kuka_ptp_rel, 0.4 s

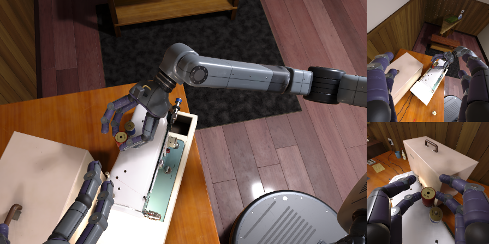R joints 53 -2 -48 79 75 -61 54, 665 334 368, 1 90 -44, 100 -1 1, 51, tips 22 -35 176, 22 35 176, -22 25 174, -22 -23 174. L joints 10 77 45 85 -74 96 -109, 520 540 717, 73 -44 -53, -42 -89 16, 151, tips 22 88 176, 22 -88 176, -22 -88 176, -22 88 176. Torso joints 699. Camera 301 485 1254, 28 -31 -91, -72 -69 2

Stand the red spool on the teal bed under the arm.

R: PTP_REL {A1 2.60, A2 0.30, A3 1.04, A4 3.80, A5 -1.44, A6 -2.56, A7 6.18}
R: GRIP(51.2)
